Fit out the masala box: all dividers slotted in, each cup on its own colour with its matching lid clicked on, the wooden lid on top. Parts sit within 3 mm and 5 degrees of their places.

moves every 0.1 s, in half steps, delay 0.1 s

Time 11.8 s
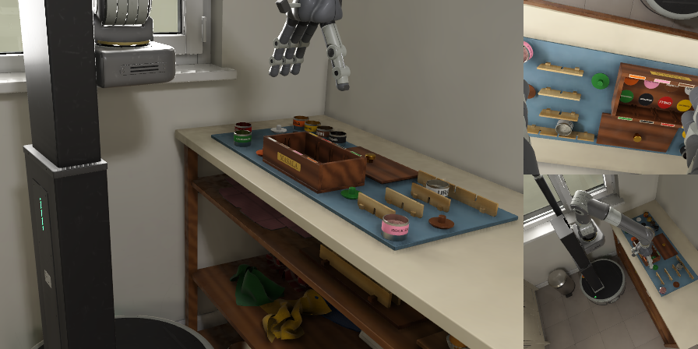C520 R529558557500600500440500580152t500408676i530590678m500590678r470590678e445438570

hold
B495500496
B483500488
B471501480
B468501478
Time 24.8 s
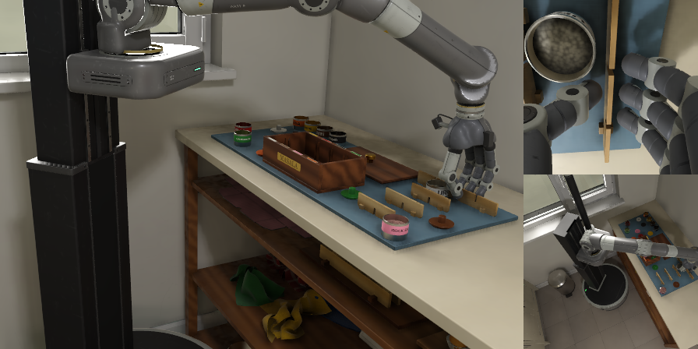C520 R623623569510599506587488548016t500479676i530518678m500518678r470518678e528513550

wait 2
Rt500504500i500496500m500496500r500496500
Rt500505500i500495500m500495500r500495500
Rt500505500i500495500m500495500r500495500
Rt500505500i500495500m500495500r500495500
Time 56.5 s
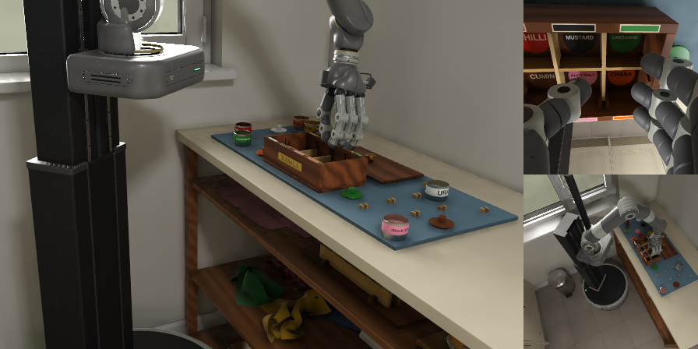C520 R549603600491598482548488413056t500460682i530550685m500540684r470550685e503459579

Rt500456492i500556475m500540493r500556475
Rt500477493r500527483
Rt500489496i500512491r500512491
hold
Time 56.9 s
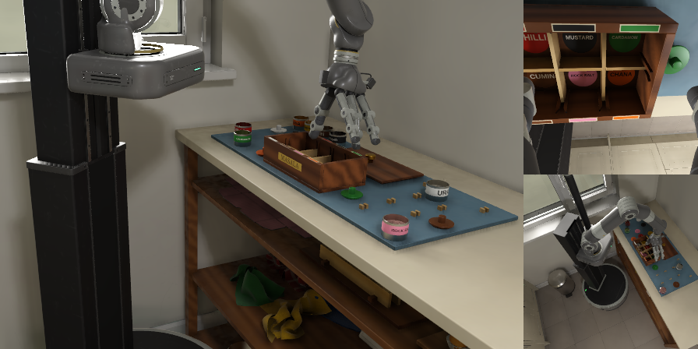C520 R549603600491598482548488413152t500411677i530620661m500589679r470621660e503459579

R500500502t500502499m500497500
R500500508502496500500t500511500m500488500
R500500516502492500500t500510499
R498500524502486498500t500510499m500490499
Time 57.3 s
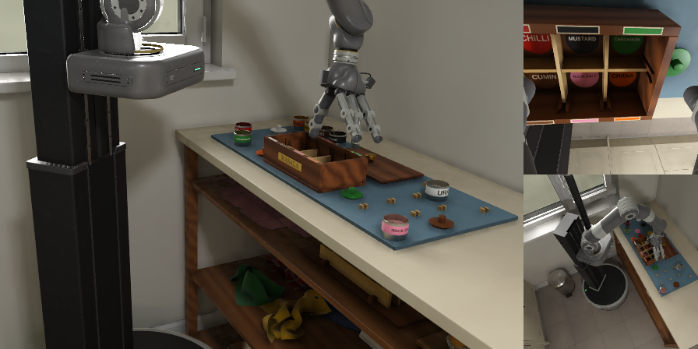C520 R549603601491598483550489414142t500416677i530625657m500581679r470623659e503459579

R498500536502480498500t500508499m500490499
R499500548504476498500t500507500m500489500
R499500558506470498500t500506500m500488500
R499500562506468500500t500507500m500488500
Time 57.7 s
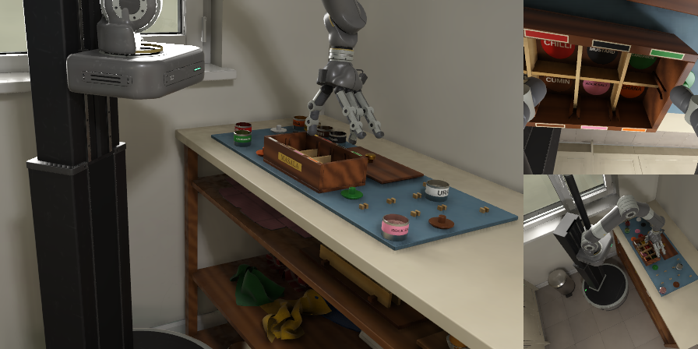C520 R549603610495599484563490423120t500425676i530625657m500568678r470623659e502459582

R499500564506466500500t500507500m500488500
R499500568506464498500t500508499m500488500
R499498568506466498500t500508499m500488500
R499498568508466500500t500509500m500488500
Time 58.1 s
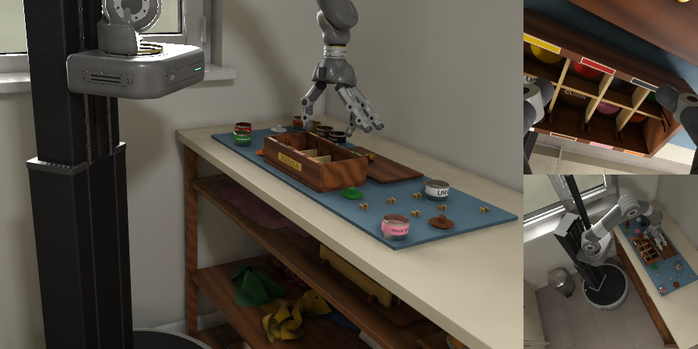C520 R549603625500599487582493443097t500434676i530625657m500553678r470623659e503460587

R501500564508466502500t500509500m500488500
R501500564506466502500t500510500m500488500e512518508
R499500566506466500500t500510500m500488500e512520510
R499500568506466502500t500510500m500488500
